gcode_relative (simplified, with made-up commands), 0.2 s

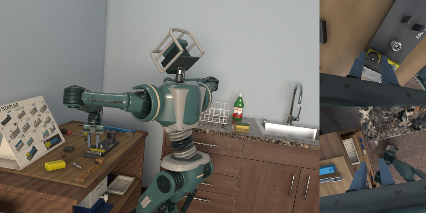R 356 -299 182, 0 0 -100, -86 -50 0, 25. L 352 283 54, 0 0 -100, -68 -73 0, 31. Base. Camera -863 1128 577, 65 -73 -19, -73 -68 9

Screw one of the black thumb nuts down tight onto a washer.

T2 G91 G1 X0.0 Y0.0 Z0.0 A0.0 B0.0 C16.7 S31.4
